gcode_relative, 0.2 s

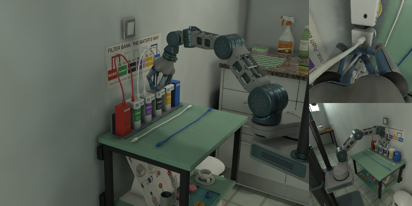R 688 222 161, 34 17 -92, -87 43 -24, 7, tips 0 -15 156, 13 0 156, 0 12 156, -13 0 156. Camera -655 1367 719, 72 -61 -34, -65 -76 1

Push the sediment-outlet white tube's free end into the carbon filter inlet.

G91 G1 X-0.2 Y-0.5 Z0.9 A0.0 B0.0 C0.0 S0.0
